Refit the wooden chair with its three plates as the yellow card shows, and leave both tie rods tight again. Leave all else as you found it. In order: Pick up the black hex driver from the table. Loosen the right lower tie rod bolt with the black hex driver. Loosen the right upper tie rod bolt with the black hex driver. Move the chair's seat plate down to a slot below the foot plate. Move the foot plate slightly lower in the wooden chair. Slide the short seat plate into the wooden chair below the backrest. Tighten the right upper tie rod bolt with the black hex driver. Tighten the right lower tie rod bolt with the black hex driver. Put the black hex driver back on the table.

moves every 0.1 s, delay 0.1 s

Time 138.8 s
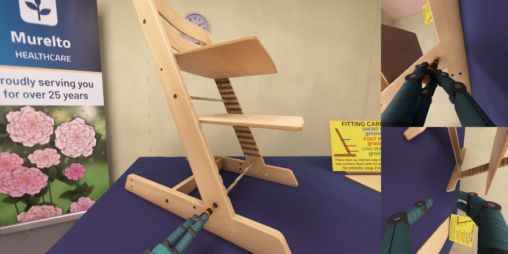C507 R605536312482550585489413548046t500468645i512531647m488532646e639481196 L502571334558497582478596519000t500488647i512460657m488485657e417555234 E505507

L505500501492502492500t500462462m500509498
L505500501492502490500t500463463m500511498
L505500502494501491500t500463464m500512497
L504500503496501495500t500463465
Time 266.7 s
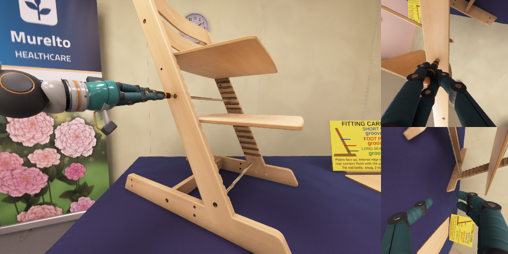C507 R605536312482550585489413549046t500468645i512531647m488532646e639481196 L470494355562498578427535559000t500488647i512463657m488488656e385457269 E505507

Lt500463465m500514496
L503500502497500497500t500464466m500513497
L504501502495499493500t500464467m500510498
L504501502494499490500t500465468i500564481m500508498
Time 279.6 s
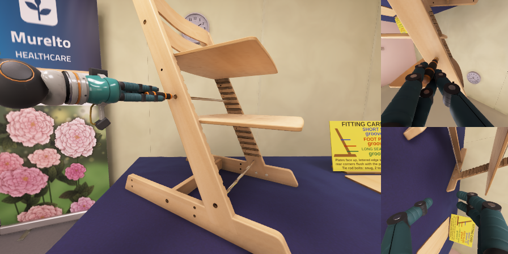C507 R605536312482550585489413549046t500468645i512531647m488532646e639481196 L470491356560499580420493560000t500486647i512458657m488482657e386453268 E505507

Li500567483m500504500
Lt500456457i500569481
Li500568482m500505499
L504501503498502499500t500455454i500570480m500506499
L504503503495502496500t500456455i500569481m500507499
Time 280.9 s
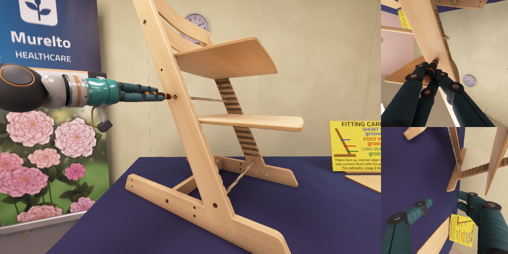C507 R605536312482550585489413549046t500468645i512531647m488532646e639482196 L470492356561498579421506561000t500487647i512460657m488484657e385456268 E505507

L504502502496502498500t500456450
L504503502494502495500t500456449m500501500
L505504502493502493500t500457451m500499500
L505504502492502491500t500457453m500499500
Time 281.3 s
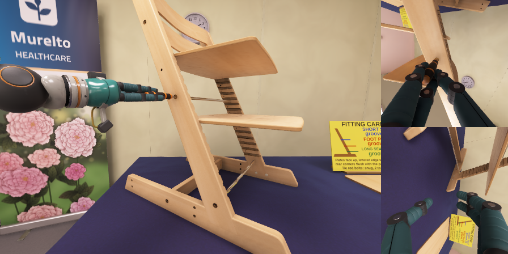C507 R605536312482550585489413549046t500468645i512531647m488532646e639482196 L470492356562498579422512561000t500487647i512460657m488484657e385456268 E505507

L505503501493502493500t500459455m500501500
L505501501496501496500t500458453m500502500
Lt500459454i500569480
Lm500503499
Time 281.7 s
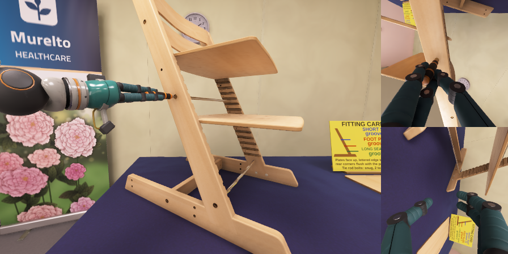C507 R605536312482550585489413549046t500468645i512531647m488532646e639481196 L470493356562498579423522561000t500487647i512460657m488484657e384458268 E505507

Lt500462460
L505501502497501498500t500461459m500502499
L505501502494501494500t500462460m500503499
L505502502493501492500t500462461m500505499e501501502
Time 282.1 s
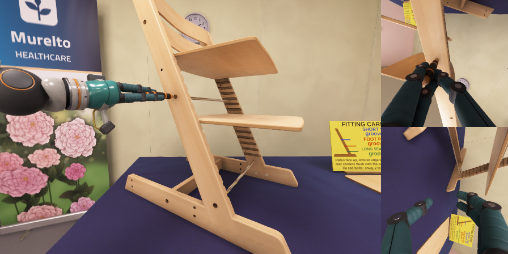C507 R605536312482550585489413549046t500468645i512531647m488532646e639481196 L470493356562498579424524560000t500487646i512460657m488488656e384458268 E505507

L505502502492501491500t500463462m500505499e502501503
L505502502493501492500t500463463m500506499
L504501502t500463464
Lt500464465
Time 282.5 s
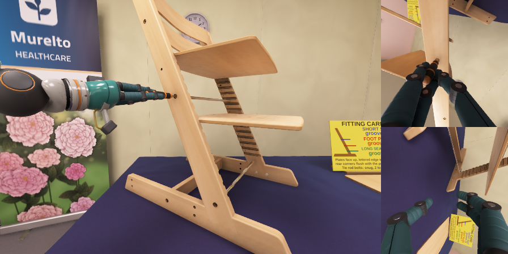C507 R605536312482550585489413548046t500468645i512531647m488532646e639481196 L470493356562498578427534559000t500487647i512461657m488487656e384458268 E505507

Lt500465466m500508498
Lt500465467
L504501502496500494500t500466468m500507499
L503502503494500491500t500466469
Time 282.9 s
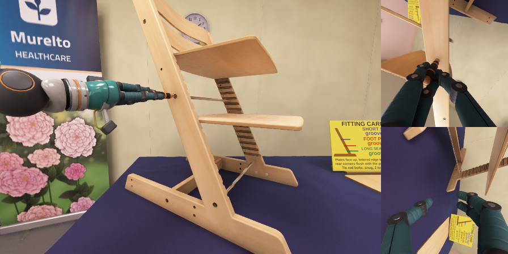C507 R605536312482550585489413548046t500468645i512531647m488532646e639481196 L470494356562498578427535559000t500488647i512462657m488488656e384458268 E505507

L503503503492500489500t500467469m500505499
L503503503491499488500
L503503503492499489500
L503502503t500466470m500505499
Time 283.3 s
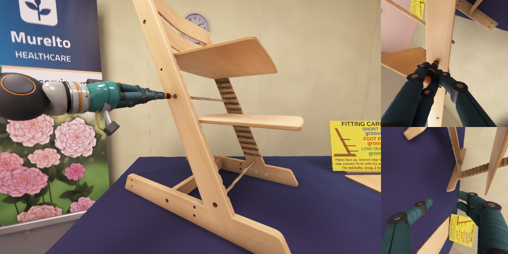C507 R605536312482550585489413548046t500468645i512531647m488532646e639481196 L471494355562497579431546556000t500489647i512463657m488488656e384460268 E505507

Lt500465468m500504499
Lm500503499
hold
L503502503496499495500m500501500
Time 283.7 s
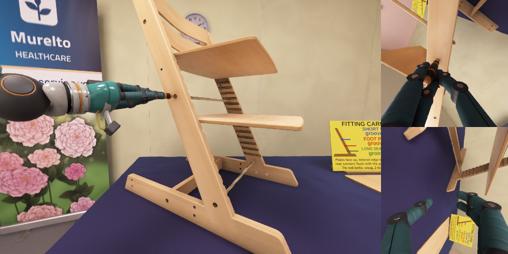C507 R605536312482550585489413549046t500468645i512531647m488532646e639481196 L471494355562497578432549555000t500489647i512462657m488489656e384461268 E505507

L503503503494499491500t500467471m500499500
L504503502493499489500t500467470m500497500
L504504502492499489500t500465468
L504503502493499491500t500465469
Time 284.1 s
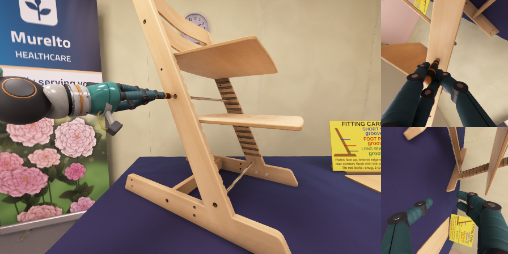C507 R605536312482550585489413549046t500468645i512531647m488532646e639481196 L471495355561496579437558552000t500489647i512463657m488486657e383462269 E505507

Lt500465468m500499500
L503502503t500467471m500498500
Lm500497500
Lm500496500
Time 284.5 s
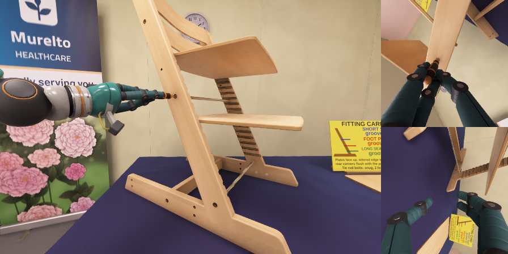C507 R605536312482550585489413548046t500468645i512531647m488532646e639481196 L471495355560495580440563549000t500489647i512463657m488486657e384463269 E505507

L503502503496501496500t500465469m500495500
L504503502494501493500m500494500
L505503502492500490500m500493500
L505503502491500489500t500468472m500492501
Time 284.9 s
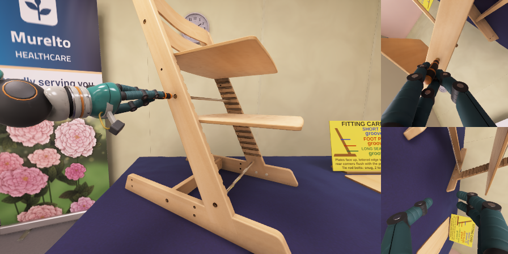C507 R605536312482550585489413549046t500468645i512531647m488532646e639481196 L472496355560495580443567547000t500489647i512463657m488485657e383463269 E505507

L505503502493501491500m500492500
Lt500467471m500490501
Lt500465469m500489501
Lt500466470m500489501
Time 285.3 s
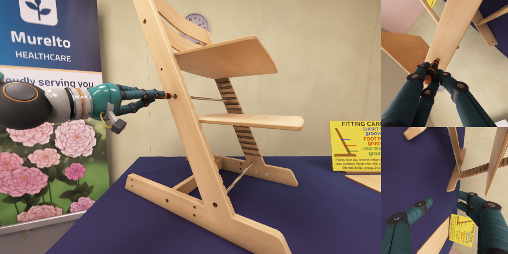C507 R605536312482550585489413548046t500468645i512531647m488532646e639481196 L472496355560495580448573544000t500489647i512463657m488485657e383465269 E505507

Lm500487501
L504502502495500495500t500468473
L505502502493501492500m500486501
L505502502492501489500t500468472m500485501
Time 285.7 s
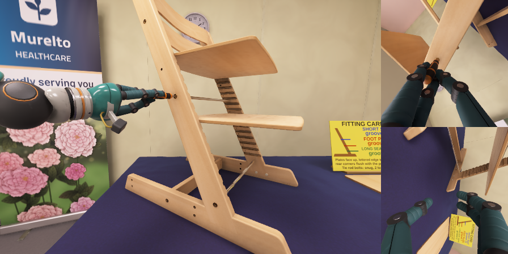C507 R605536312482550585489413549046t500468645i512531647m488532646e639481196 L472496355560495580450575542000t500489647i512463657m488485657e383465269 E505507

L505503502491501488500t500466470m500484501
L506502502492500490500t500467471
L505502502t500466470m500483500
Lt500469473
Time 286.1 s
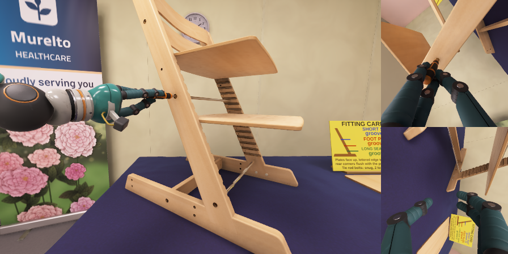C507 R605536312482550585489413548046t500468645i512531647m488532646e639481196 L472497354560495580458583536000t500489647i512462657m488485657e383466269 E505507

L504500503
Lt500468472m500482501
L504500503497501496500t500467471m500481501
L504501503494501492500t500470474
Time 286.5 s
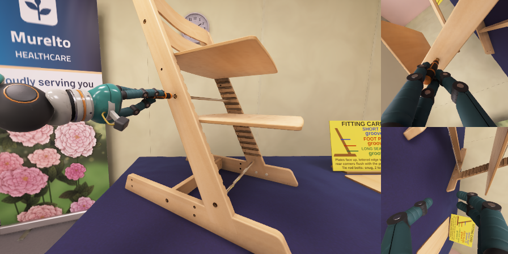C507 R605536312482550585489413548046t500468645i512531647m488532646e639481196 L472497354560495580459584536000t500489647i512463657m488485657e383466269 E505507

L504501502492501490500t500468472
L505501502492501489500m500481500
L505501502493500491500t500470474m500481500
hold
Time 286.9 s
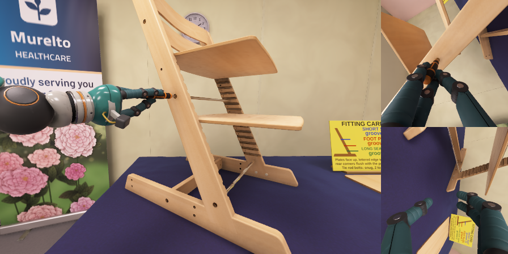C507 R605536312482550585489413548046t500468645i512531647m488532646e639481196 L473497354560494580468590531000t500489646i512463657m488484657e383468269 E505507

Lt500469472
Lt500464475
Lt500467477
L504500503494501493500t500465475
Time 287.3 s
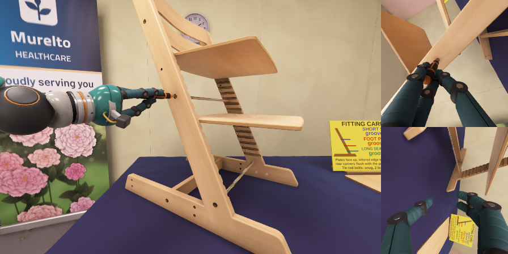C507 R605536312482550585489413549046t500468645i512531647m488532646e639481196 L473498354559494580468590530000t500488647i512462657m488483657e383468269 E505507

L505499502492501490500t500470478m500481500
L505500502491501487500t500471479i500569479
L506500502490501486500i500568480
L505500502491501488500i500569479
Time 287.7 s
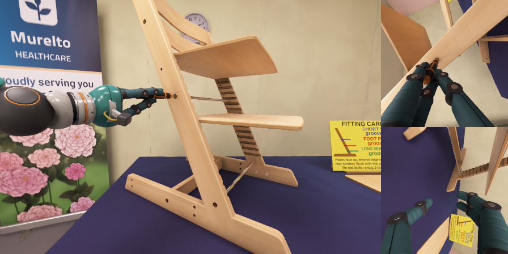C507 R605536312482550585489413548046t500468645i512531647m488532646e639481196 L473498354559494581476594524000t500487648i512460657m488482657e383469269 E505507

Li500568481
L504499503i500570479
Lt500470478i500568481
Li500569479
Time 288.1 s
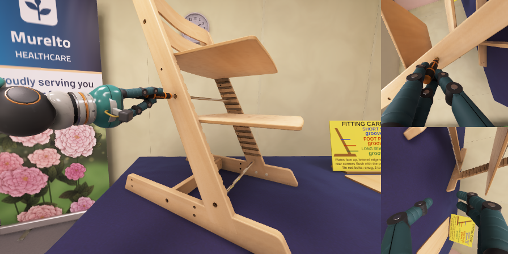C507 R605536312482550585489413548046t500468645i512531647m488532646e639481196 L474498353558495581482596519000t500488648i512460657m488482657e383470269 E505507

L504499503497502496500
L504500503495502492500i500568481
L504500503494502490500i500569479e502503502
L505500502493502489500i500568480
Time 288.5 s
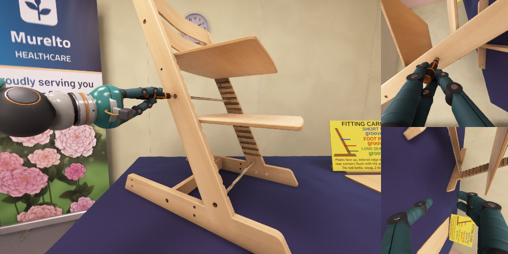C507 R605536312482550585489413548046t500468645i512531647m488532646e639481196 L474498353558494581488598516000t500488648i512461657m488481657e382471269 E505507

L505500503495502491500i500569479
Lt500473474i500567480
L503499503498502497500i500569479
Lt500472474i500567480
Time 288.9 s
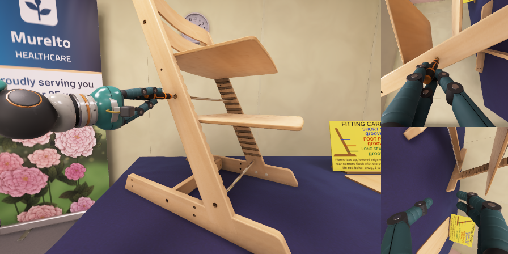C507 R605536312482550585489413549046t500468645i512531647m488532646e639481196 L474498353558494581495599511000t500489648i512462657m488480657e383471270 E505507

Lt500467470i500567480
L503501503497501496500t500470474
L503501503495502493500t500471475
L504501502493502490500i500566480
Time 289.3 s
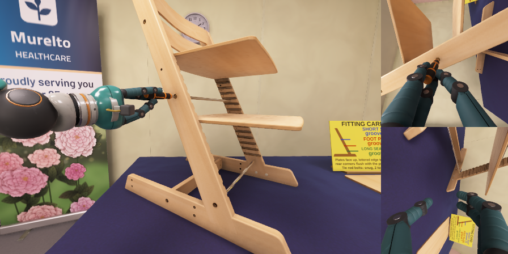C507 R605536312482550585489413549046t500468645i512531647m488532646e639481196 L475498353558493581498599510001t500490647i512463657m488481657e383471270 E505507

L504501502492502489500t500471476
L504501502493501491500t500471476
Lt500469475
Lt500468474m500484500
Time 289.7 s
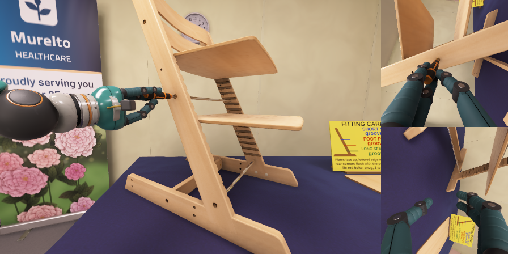C507 R605536312482550585489413548046t500468645i512531647m488532646e639481196 L475498352558493581508600503002t500490647i512464658m488480657e383473270 E505507

L502500504498502497500t500471477
Lt500469475
Lm500485500
L502500503497502496500t500471477
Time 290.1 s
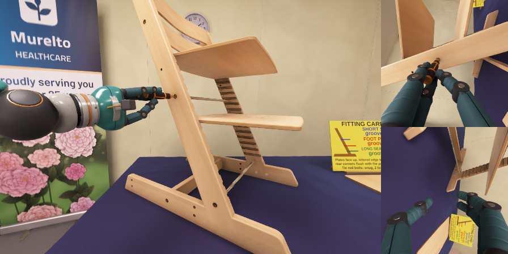C507 R605536312482550585489413548046t500468645i512531647m488532646e639481196 L475498352558493581508600503002t500490647i512464658m488480657e383473270 E505507

L503500503494502493500t500470476
L504500502492502490500t500468475
L504500502492502489500t500467474
L503500503493502491500t500470478m500487500
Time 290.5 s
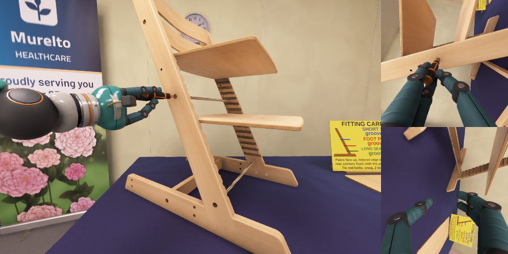C507 R605536312482550585489413548046t500468645i512531647m488532646e639481196 L476498352558493582516599497002t500490647i512464658m488479658e382473270 E505507

L503500503496502494500t500469477
L502500504t500468478m500489500
Lm500489499
Lm500490499
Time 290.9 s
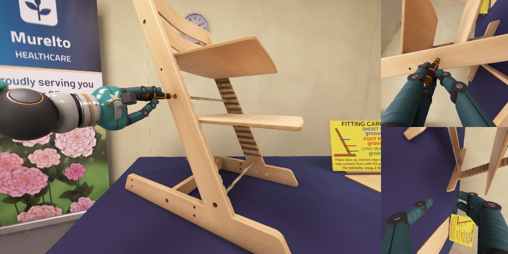C507 R605536312482550585489413549046t500468645i512531647m488532646e639481196 L476498352558493581520598494002t500490648i512464658m488478658e382474270 E505507

L502499504496502495500t500469478i500566479m500490499
L503499503494502491500t500470479m500491499
L504499503493502489500i500565480m500492499
L504499503492502488500t500470480m500492499
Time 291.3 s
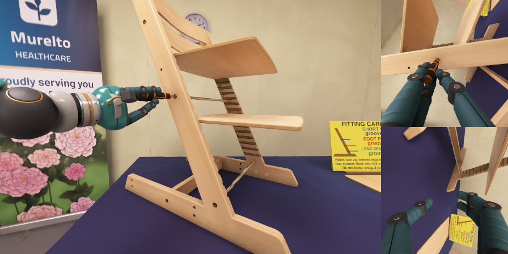C507 R605536312482550585489413548046t500468645i512531647m488532646e639481196 L476498351558494581524596490002t500490648i512464658m488477658e382474269 E505507

L504500503493501489500m500493498
Li500565479
Lt500470480m500494498
Li500565480m500499498
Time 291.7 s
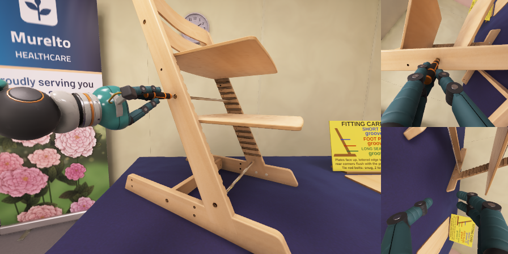C507 R605536312482550585489413549046t500468645i512531647m488532646e639481196 L477498351557493582531594486002t500489648i512464658m488476657e382475270 E505507

Li500566479m500505497
L502499504495502494500i500565480m500503498
L503499503493502490500t500470480i500566479m500509497
L504499503491502488500t500469479m500506499
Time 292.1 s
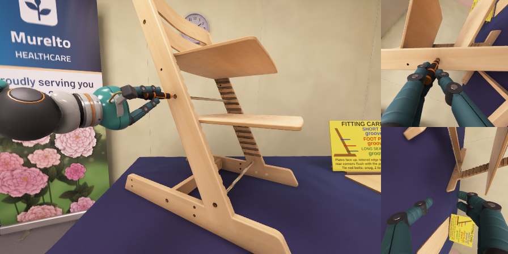C507 R605536312482550585489413548046t500468645i512531647m488532646e639481196 L477498351557493582534593484002t500489648i512464658m488476656e382476270 E505507

L504499502491502488500i500565480m500508499
L503499503492502489500m500510499
L503500503t500467478m500512498
Li500567479m500515497
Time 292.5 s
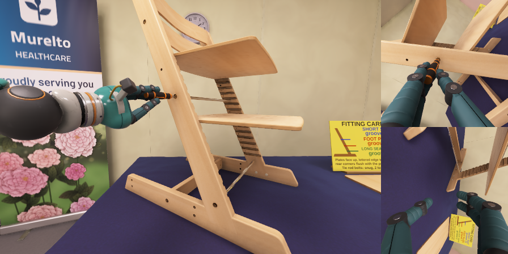C507 R605536312482550585489413548046t500468645i512531647m488532646e639481196 L478498351556494583544587477004t500490649i512463658m488476657e382477270 E505507

Lt500466477i500565480m500516497
Li500567479
L503500503497501496500t500465476i500566480m500520496
L504499503495501493500i500567479m500519497
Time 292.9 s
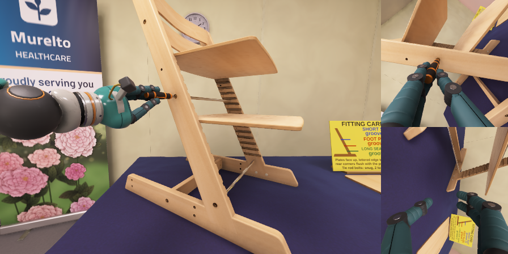C507 R605536312482550585489413549046t500468645i512531647m488532646e639481196 L478498350557494582545586476003t500490649i512463658m488476657e382477269 E505507

L505498502494501491500t500464475i500565480m500523496
L505498502493501490500t500463474i500567479m500524496
L505498502495501491500t500462473i500565480m500524496
Li500566479m500524495
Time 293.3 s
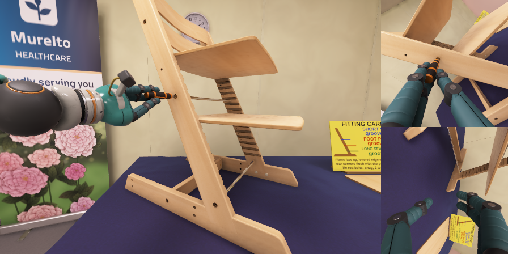C507 R605536312482550585489413548046t500468645i512531647m488532646e639481196 L478497350556495583553579469001t500490649i512463658m488480657e382477269 E505507

L504499503499501496500t500461472i500565480
Li500566479m500519495
Lt500460471i500565480m500519495
L504498503498501495500t500460470i500567479m500519495
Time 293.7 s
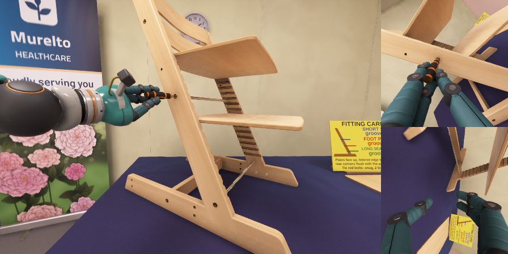C507 R605536312482550585489413548046t500468645i512531647m488532646e639481196 L478497350556495583554578468000t500489649i512463658m488487656e382478269 E505507

L504498503496500491500t500460468i500566480
L505497502495500489500i500567479
L505497502494501488500t500458466i500565480
L504497502495501490500t500458465i500566479
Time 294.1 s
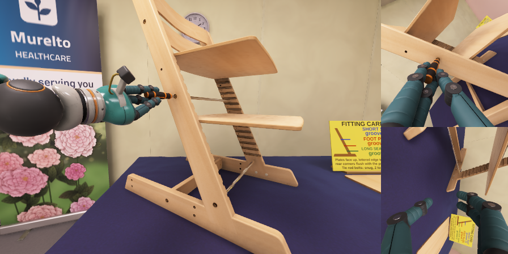C507 R605536312482550585489413549046t500468645i512531647m488532646e639481196 L479497349555495583561571464000t500490649i512463658m488488656e382479269 E505507

L503498503497500493500t500457464i500565480
Lt500457463i500566479
Lt500456462i500565480
Lt500456461m500519495
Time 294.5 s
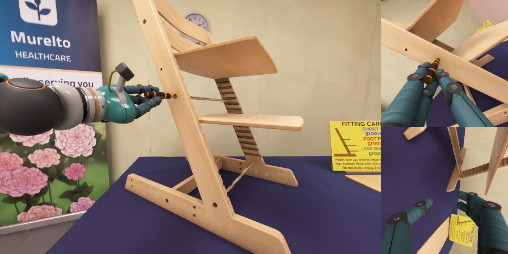C507 R605536312482550585489413549046t500468645i512531647m488532646e639481196 L479496349555494583564566462000t500491649i512464658m488488656e382479269 E505507

L503499504498500496500t500456460i500566479
L503498503495499492500i500565480m500518495
L504498503493499489500t500456459
L503499503494499490500t500455457m500517495
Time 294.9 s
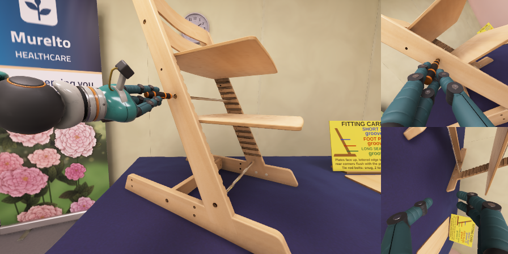C507 R605536312482550585489413548046t500468645i512531647m488532646e639481196 L480496349555495583568561459000t500490649i512464658m488490656e382480269 E505507

L502499504495500492500t500456457i500566479m500517494
Lt500456456i500564480
Lm500516495
Li500565479m500515495
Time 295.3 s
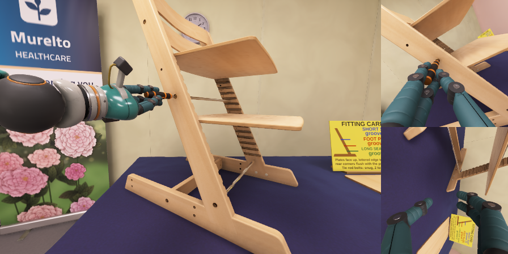C507 R605536312482550585489413549046t500468645i512531647m488532646e639481196 L480495349555494583572554456000t500489648i512464658m488492655e382481269 E505507

Lt500457455i500564480m500514495
L502500504497499497500t500457456m500513496
L503499504494499494500t500457457m500512496
L503498503492499492500t500457456
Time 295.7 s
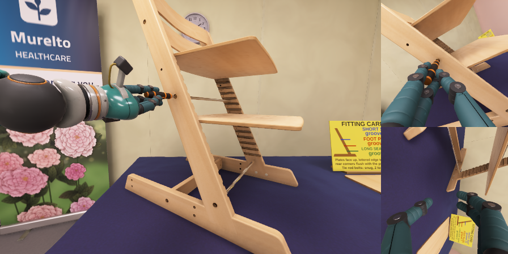C507 R605536312482550585489413548046t500468645i512531647m488532646e639481196 L480495349554495584574551456000t500489648i512465658m488492655e382481270 E505507

L503498503492499491500t500458458m500511496e503497502
L502498504494500492500
L502499504496500495500t500457457
Lt500458459m500510497
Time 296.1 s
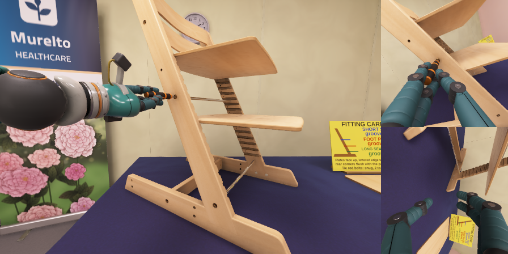C507 R605536311482550585489413549046t500468645i512531647m488532646e639481196 L481495348554495584578541453000t500489648i512465658m488492655e383481269 E505507

Lt500457456
Lt500459461
L502499504495500496500t500458459m500509497
L502498504492500493500t500460461
